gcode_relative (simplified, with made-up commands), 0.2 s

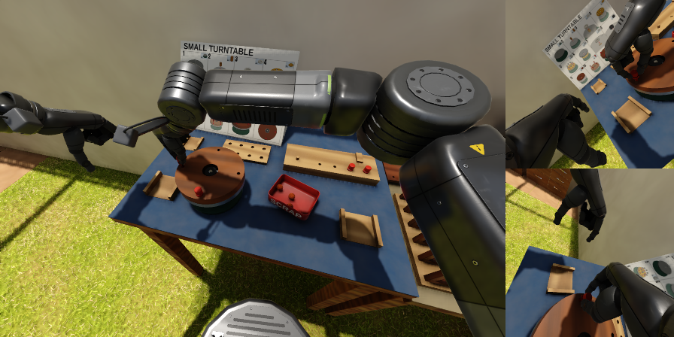R 463 235 129, 1 0 -100, 58 82 1, 3, tips 15 34 124, 16 58 125, 6 45 62, -10 42 56, -22 41 51. L 442 398 152, 0 0 -100, -95 30 0, 56, tips 15 2 124, 15 -95 125, 6 -44 74, -10 -40 66, -21 -39 60. Base. Head 6 40. Camera 155 12 465, 65 7 -76, 10 -100 -1

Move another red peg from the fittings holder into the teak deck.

T1 G91 G1 X0.1 Y0.1 Z-7.0 A0.0 B0.0 C0.0 S0.0
T2 G91 G1 X0.0 Y0.0 Z0.0 A0.0 B0.0 C0.0 S56.2
